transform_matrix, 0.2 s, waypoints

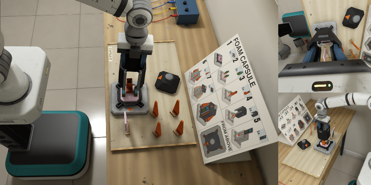R 551 -1 244, -5 -4 -100, 100 -3 -5, 56. Base. Camera 531 -489 911, 5 48 -87, 100 -3 4
matrix: 0.029 0.998 -0.055 0.551 0.999 -0.031 -0.041 -0.001 -0.042 -0.053 -0.998 0.244; gripper: 0.056
base: 0.000 0.000 0.000

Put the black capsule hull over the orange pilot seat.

matrix: -0.024 0.997 -0.068 0.546 0.998 0.020 -0.052 -0.010 -0.050 -0.069 -0.996 0.222; gripper: 0.061
